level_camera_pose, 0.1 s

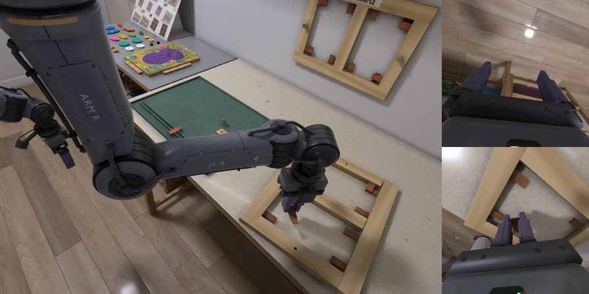R 210 542 358, 0 100 0, 99 0 10, 18. L -538 701 637, 0 100 0, -75 0 66, 94. Base. Camera 1395, 4 69 72, 100 -6 0
R553635340500600500599500510018 L366675409500600500425500566094 B500500500

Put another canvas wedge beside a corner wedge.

R563635331500600499598500481017
